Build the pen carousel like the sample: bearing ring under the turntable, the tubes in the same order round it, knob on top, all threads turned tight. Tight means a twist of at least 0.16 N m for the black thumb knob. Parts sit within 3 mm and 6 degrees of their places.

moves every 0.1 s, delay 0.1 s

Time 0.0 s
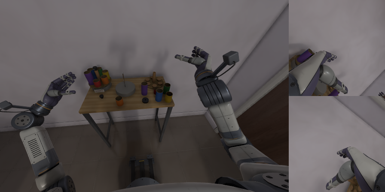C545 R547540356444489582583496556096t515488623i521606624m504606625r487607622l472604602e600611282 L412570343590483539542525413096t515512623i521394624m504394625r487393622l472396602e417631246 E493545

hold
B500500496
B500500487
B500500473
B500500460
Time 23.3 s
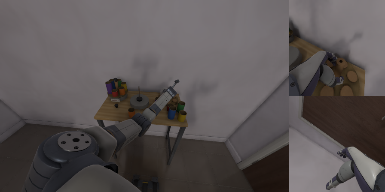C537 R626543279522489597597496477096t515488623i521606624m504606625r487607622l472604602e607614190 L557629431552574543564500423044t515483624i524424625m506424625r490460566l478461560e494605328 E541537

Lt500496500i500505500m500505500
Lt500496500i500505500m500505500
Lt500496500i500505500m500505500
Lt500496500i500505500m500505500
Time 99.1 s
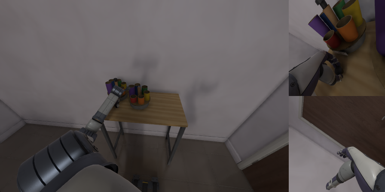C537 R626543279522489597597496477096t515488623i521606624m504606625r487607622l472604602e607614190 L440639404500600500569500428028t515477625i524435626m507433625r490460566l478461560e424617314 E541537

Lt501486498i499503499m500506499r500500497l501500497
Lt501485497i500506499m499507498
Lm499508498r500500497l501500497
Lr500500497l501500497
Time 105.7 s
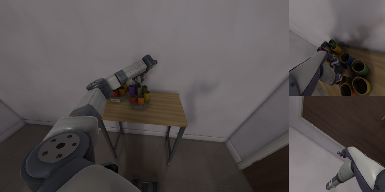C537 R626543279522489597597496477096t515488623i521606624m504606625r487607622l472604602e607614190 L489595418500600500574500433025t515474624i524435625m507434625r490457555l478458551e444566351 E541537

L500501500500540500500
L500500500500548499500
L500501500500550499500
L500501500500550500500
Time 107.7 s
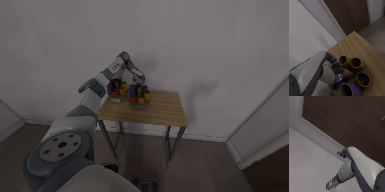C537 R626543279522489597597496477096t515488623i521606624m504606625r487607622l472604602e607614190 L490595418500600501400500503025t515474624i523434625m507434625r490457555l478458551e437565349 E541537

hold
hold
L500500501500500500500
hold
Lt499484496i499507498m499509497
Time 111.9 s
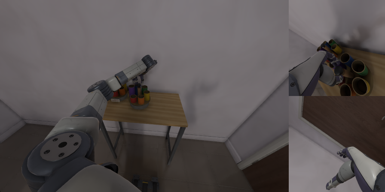C537 R626543279522489597597496477096t515488623i521606624m504606625r487607622l472604602e607614190 L489595418501600501580500440036t515479625i524428625m507428626r490460566l479461559e445568350 E541537

L499499499499473500500e520464506
Re500499500 L499500500499472500500e524466503
L500500500500467500500e534467502
L500500500500462501500e547472500
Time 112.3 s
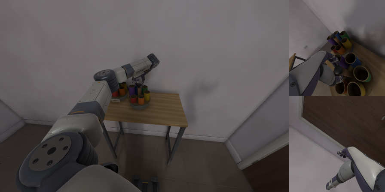C537 R626543279522489597597496477096t515488623i521606624m504606625r487607622l472604602e607614190 L490596418501600500598500480036t515479625i524428625m507428626r490460566l479461559e456555353 E541537

L500499500500467501500e544483496
L500498501500483500500
hold
L498501500500500500500
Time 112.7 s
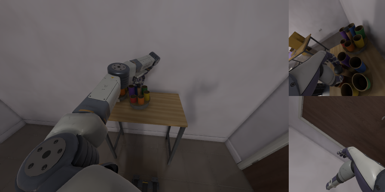C537 R626543279522489597597496477096t515488623i521606624m504606625r487607622l472604602e607614190 L489595418500600500599500516036t515479625i524428625m507428626r490460566l479461559e471547352 E541537

hold
L500500500500500500500
Lt500494500i500504500m500506500
L500500499500501500500
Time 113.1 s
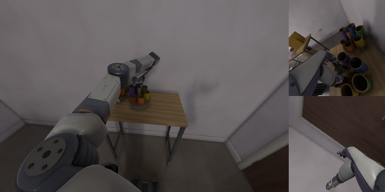C537 R626543279522489597597496477096t515488623i521606624m504606625r487607622l472604602e607614190 L489595418500600500599500516036t515479625i524428625m507428626r490460566l479461559e471547352 E541537

L500500499500503500500t500495500i500504500m500506500
L500500500500505500500t500500499i500504500m500501499
L500500500500513500500i500504500
L500500500500528500500i500505500e465491501
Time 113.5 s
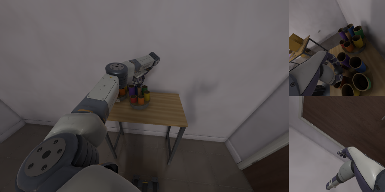C537 R626543279522489597597496477096t515488623i521606624m504606625r487607622l472604602e607614190 L489595418500600500599500510028t515476624i524433625m507432626r490460566l479461559e469547352 E541537

L500500500500539500500t500493499i499502499m500505499
L500500500500546500500t501487498i499505498m499508498r500500497l500500498
L500500500500551500500t500486497e448494493
L500500500500553500500t500486497i499506499r500500497l501500497
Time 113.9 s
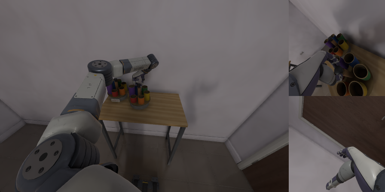C537 R626543279522489597597496477096t515488623i521606624m504606625r487607622l472604602e607614190 L489595418500600501588501452026t516475624i524434625m506434625r490460564l479461558e452544352 E541537

L500500500500552500500t500484496m500507497r500500497
L499500500500553500500t500483495i499507498m500508497l501499498
L499501500499553500500t500482495i499508498m500509497r500500497l500500498e457508484
L499501500499553500500l500500498
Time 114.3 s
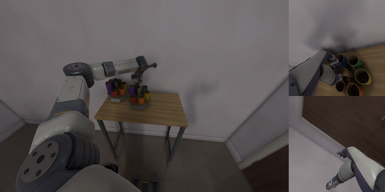C537 R626543279522489597597496477096t515488623i521606624m504606625r487607622l472604602e607614190 L490595418499600500528500404025t516474624i524434625m506434625r491460561l479460555e430545346 E541537

L499500500500552499500r499500497l500500498
L499501501500548499500
L499500501500544499500t499483495r500499498l500499498
L499500501500541499500e497500498
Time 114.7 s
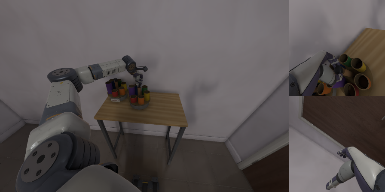C537 R626543279522489597597496477096t515488623i521606624m504606625r487607622l472604602e607614190 L490595418499600500455500411025t516473624i524434625m506434625r490460558l479460553e418549341 E541537

L499500501500540499500
L499500501499541500500t498483495r499499499l500499499
L500500502499543500500
L500500502499544500500
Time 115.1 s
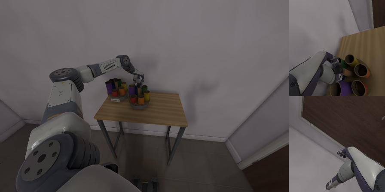C537 R626543279522489597597496477096t515488623i521606624m504606625r487607622l472604602e607614190 L489595418499600501412500453025t516473624i524434625m506433625r490459557l478459552e419549342 E541537

L500500502500543499500r500498499
L500500500500483500500
hold
hold
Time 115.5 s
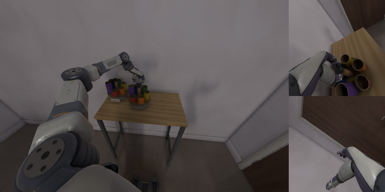C537 R626543279522489597597496477096t515488623i521606624m504606625r487607622l472604602e607614190 L489595417498600501402498482025t516474624i524434625m506434625r490457556l478459551e426550345 E541537

hold
hold
L500500502
L500500500500500500500
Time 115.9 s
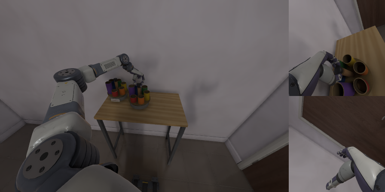C537 R626543279522489597597496477096t515488623i521606624m504606625r487607622l472604602e607614190 L489595417499600501407500462025t513473624i524435625m506433626r490457556l478459551e421550343 E541537

hold
hold
Lt503483496m500511496
Lt502490498i499504499m500506498
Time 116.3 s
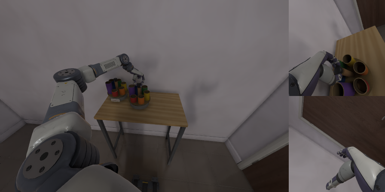C537 R626543279522489597597496477096t515488623i521606624m504606625r487607622l472604602e607614190 L489595417499600501407500463025t513473624i524435625m506433626r490457556l478459551e421550343 E541537

Lt500498500i500501500m500501500
Lt500501500i500498500m500498500
Lt500503500i500496500m500496500
Lt500504500i500495500m500496500
Lm500497500
Li500497500r500502503l500501501
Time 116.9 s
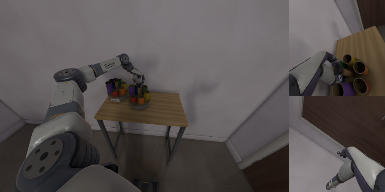C537 R626543279522489597597496477096t515488623i521606624m504606625r487607622l472604602e608614190 L489595417499600501407500462032t513477624i524431625m506429626r490457556l478459551e421550343 E541537

Lt501501500r500501503l501502505
Lr500502506l500501504
Lt501500500r500500504l500501503
Lt501500500r500500502l500500502
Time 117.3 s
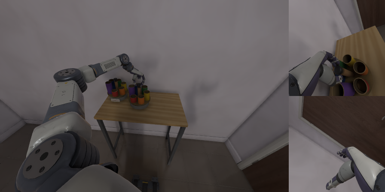C537 R626543279522489597597496477096t515488623i521606624m504606625r487607622l472604602e608614190 L489595417499600501407500462036t514479624i524428625m506428626r490458560l478460555e421550343 E541537

Lr500500502
Lr500500502l501500502
Lt500495500i500506500m501506500r500501504l501501503
L500501501500501500500
L500501501499502500500t500495500i500506500m500506499
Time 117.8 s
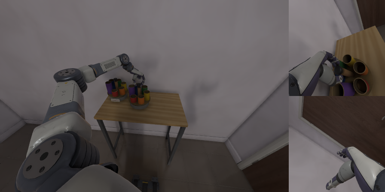C537 R626543279522489597597496477096t515488623i521606624m504606625r487607622l472604602e608614190 L490595417499600501407500462034t515478624i524429626m506429626r490459564l479461558e421550343 E541537

L500500500499504500500t500501500i500506500m500501499
L499500500500511500500i500506500
L499501500500525500500t501493499i499503499m500504499r500500499
L499501500500536500500t501486497i498506498m500508498r500500497l500499498
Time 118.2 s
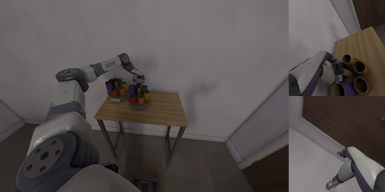C537 R626543279522489597597496477096t515488623i521606624m504606625r487607622l472604602e607614190 L489595417499600501405500470028t515476625i525435626m506432625r490460566l479461559e423550344 E541537

L500501500500538500500t501480494i498510496m499511496l501500497
L500500500500535501500t500487497i499508498m500507498r500500497l501499497
L500500500500521501500t500486496i499508497m500508497r500500497l501499497
Lt500484496i499509497m500509497r500500497
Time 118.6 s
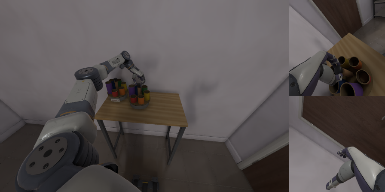C537 R626543279522489597597496477096t515488623i521606624m504606625r487607622l472604602e608614190 L489595417500600501402499522025t516474624i524435626m506433625r490460563l479461557e440551350 E541537

L500500500500501500500t500481495r500500497l500500498
Lr500500497l500500498
Ll500500498
Lt501487497i499506499m500507498
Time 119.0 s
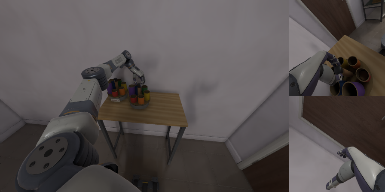C537 R626542279522489597597496477096t515488623i521606624m504606625r487607622l472604602e608614190 L490595417500600501404499528025t515474624i524435625m506434625r490460560l479460554e444551351 E541537

Lt500496499i500502499m500502499r500500501l500500501
Lt500501500i500499500m500499500
Lt500503500i500497500m500497500
Lt500504500i500495500m500495500
hold
Li500496500r500500501l500500501
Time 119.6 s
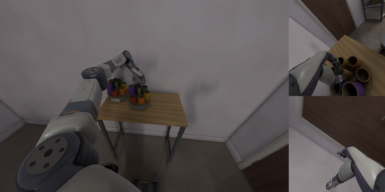C537 R626543279522489597597496477096t515488623i521606624m504606625r487607622l472604602e608614190 L490595417499600501404499528033t515478624i525431625m506429625r490460560l479460554e444551351 E541537

Li499498500r500500503l501501502
Lt500499500r500500504l500501504
Ll500501504
Lr500500502l500500503
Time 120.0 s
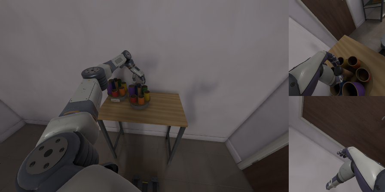C537 R626543279522489597597496477096t515488623i521606624m504606625r487607622l472604602e608614190 L490595417499600501404499528036t515479624i524428625m506428625r490460563l479461557e444551351 E541537

Lr500500502
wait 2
L500500500500498500500r500500501
L499500500500493500500
L499500501500479500500e467497490
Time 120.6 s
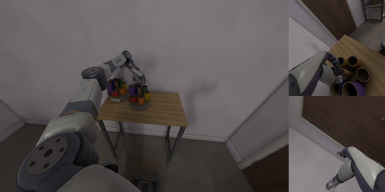C537 R626543279522489597597496477096t515488623i521606624m504606625r487607622l472604602e607614190 L490595417499600501404499527035t515478624i524428625m506428625r490460565l479461559e443551351 E541537

L499500500500465500500
L499500499500458499500
L500499499501456499500
L501499500501456499500
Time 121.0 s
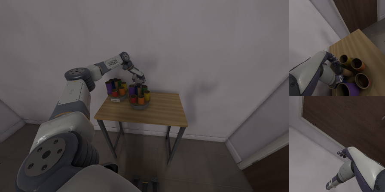C537 R626543279522489597597496477096t515488623i521606624m504606625r487607622l472604602e608614190 L489595417499600500402499483035t515478624i524428625m506428625r490460566l479461559e427551346 E541537

L501500500501457499500
L501500500500458499500e487495492
L500500500500459500500
L500500500500458500500
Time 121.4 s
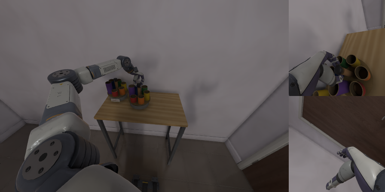C537 R626543279522489597597496477096t515488623i521606624m504606625r487607622l472604602e607614190 L489595417499600500431500428035t515478624i524428625m506428625r490460566l479461559e417550340 E541537

L500501500500456500500
L501500501501452500500e518491509
L501500501501448500500
L500499501500447500500
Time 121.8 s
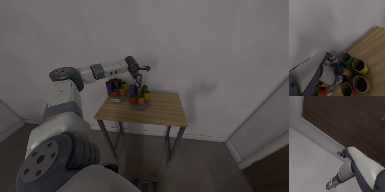C537 R626543279522489597597496477096t515488623i521606624m504606625r487607622l472604602e608614190 L489596417499600500489500401035t515478624i524428625m506428625r490460566l479461559e420547342 E541537

L500500501500446500500e543489516
L500500500500446500500
L500500500500446501500
L500501500499446501500
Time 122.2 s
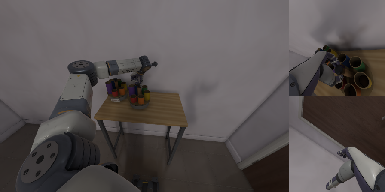C537 R626543279522489597597496477096t515488623i521606624m504606625r487607622l472604602e608614190 L489595418500600501563501422035t515478624i524428625m506428625r490460566l479461559e437543348 E541537

L501501500499447500500e557502508
L501501499500452500500
L501500499500455500500
L500500499500468500500
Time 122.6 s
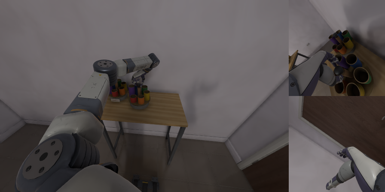C537 R626543279522489597597496477096t515488623i521606624m504606625r487607622l472604602e607614190 L489595418500600501599501488035t515478624i524428625m506428625r490460566l479461559e460544352 E541537

L500500499500486500500
hold
hold
L500500500t500499500i500501500m500501500
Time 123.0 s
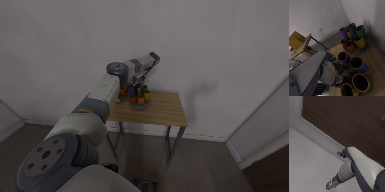C537 R626543279522489597597496477096t515488623i521606624m504606625r487607622l472604602e607614190 L489595417500600501599500517035t515478624i524428625m506428625r490460566l479461559e470547352 E541537

Lt500495500i500505500m500505500
L501500501500502500500
L500500501500504500500t500495500i500505500m500505500
L499500500500505500500t499500500i500501500m500501500
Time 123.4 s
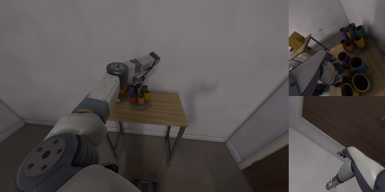C537 R626543279522489597597496477096t515488623i521606624m504606625r487607622l472604602e607614190 L489595417499600501599500516029t515475624i524431625m506432625r490460566l479461559e470547352 E541537

L499500500500515500500t500493498i499503499m500503498r500500499e481492501
L500500501499530500500t501485496i499506498m500506497r500500497l501500498
L499500500499542500500t501481495i499509498m500508497
L499500500500548500500i499509498r500500497l501500497
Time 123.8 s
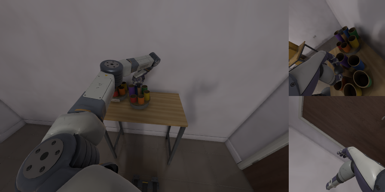C537 R626542279522489597597496477096t515488623i521606624m504606625r487607622l472604602e607614190 L489595417499600500600501491026t515474624i523432625m506433625r490460565l479461559e461544352 E541537

L499500500500552500500m500508498r500500497e446495492
L499500500500552500500t501482495l500500498
L500500500500553500500r500500497l500500498
L500500500499553500500
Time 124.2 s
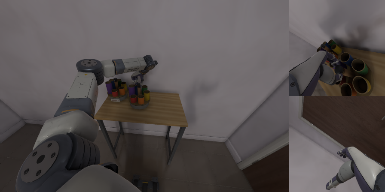C537 R626543279522489597597496477096t515488623i521606624m504606625r487607622l472604602e607614190 L489595417499600501567501426025t516473624i524433625m507434625r491460561l479461556e439542349 E541537

L500500500499553500500m499508497r499500497l500499498e459506484
L500500500500552500500
L500500500500551499500
L500500500499547499500t500483495r500499499l500499498
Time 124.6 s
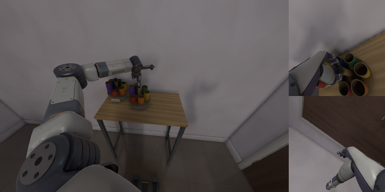C537 R626542279522489597597496477096t515488623i521606624m504606625r487607622l472604602e608614190 L489595417499600500495500400025t516473624i524433625m506433625r490460558l479460553e422546343 E541537

L500500500499544500500
L500500500500542500500
L500500500500542499500i499509497r500499499l500499499
L500500500499542500500
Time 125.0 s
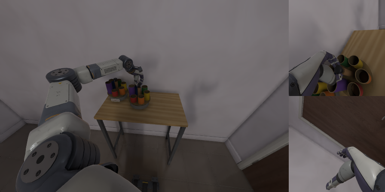C537 R626542279522489597597496477096t515488623i521606624m504606625r487607622l472604602e608614190 L489595417498600500440499420025t515473624i524433625m506433625r490459557l478459551e417549340 E541537

L500499501499545500500
L501499500500546500500r500498499
L501500500500544500500
L501499500500541500500
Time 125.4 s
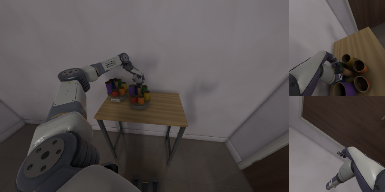C537 R626542279522489597597496477096t515488623i521606624m504606625r487607622l472604602e608614190 L489595417499600500402499480025t516473624i524433625m506433625r490458556l478458551e426550345 E541537

L501499500500535500500
L501499499500520500500
hold
hold
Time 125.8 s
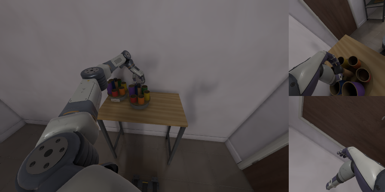C537 R626543279522489597597496477096t515488623i521606624m504606625r487607622l472604602e607614190 L489595417500600500404500528025t516473624i524433625m506434625r490457556l478458551e443551351 E541537

hold
L500499500500498501500t500488497i499505499m500505498
L500500500500494501500t500497500i500501500m500501500
L500500500501480501500t500502500i500498500m500499500
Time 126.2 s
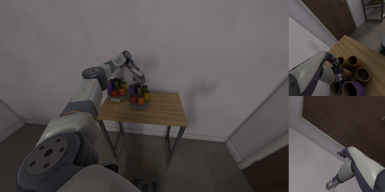C537 R626542279522489597597496477096t515488623i521606624m504606625r487607622l472604602e608614190 L489595417500600500404500528025t515473624i524433625m506434625r490457556l478458551e444551351 E541537

L500500500501466500500t501503500i500496500m500497500e451497486
L499500500500459499500t501502500m500496500
L499500499500456499500i500498500
L500500499501456500500t500501500m500498500r500502502l500501502
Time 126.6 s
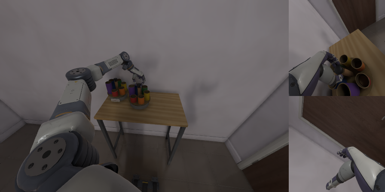C537 R626542279522489597597496477096t515488623i521606624m504606625r487607622l472604602e608614190 L489595418499600500401499485032t515477624i524430625m506431625r490457556l478458551e428551346 E541537

L501500500501456499500r500501504l500501503
L501500500501457499500t500501500r500503504l501502506
L500500500500458499500i500499500m501499500r500501506l500501504
L500500501500457500500r500501503l500500503e502492500
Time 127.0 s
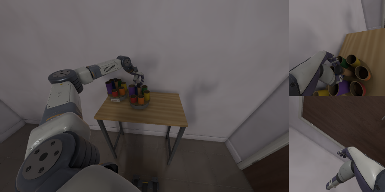C537 R626543279522489597597496477096t515488623i521606624m504606625r487607622l472604602e608614190 L489595417499600501430500428034t515478624i524429625m506429625r490459559l478460554e417550340 E541537

L500501501500456500500r500500502l500500502
L501499501501452500500r500500502
L500500500500448500500
L500500500500447500500r500500502l501500501
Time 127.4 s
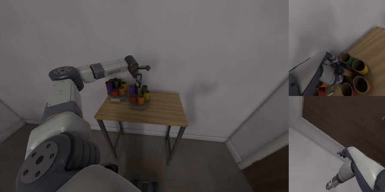C537 R626542279522489597597496477096t515488623i521606624m504606625r487607622l472604602e608614190 L489595418500600500490500401035t515478625i524428625m507428625r490460563l478460558e420547342 E541537

L500500501500446500500r500500502e544489517
L501500501500446501500
L500500500500446501500l500501501
L500502499499447501500
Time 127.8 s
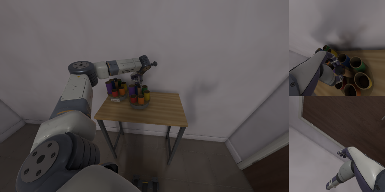C537 R626542279522489597597496477096t515488623i521606624m504606625r487607622l472604602e608614190 L489595418500600501563501423035t515478625i524428625m507428625r490460566l479460559e437544349 E541537

L500501499499448500500
L501501499500451500500e554504504
L501501499500455500500
L501500499500469500500
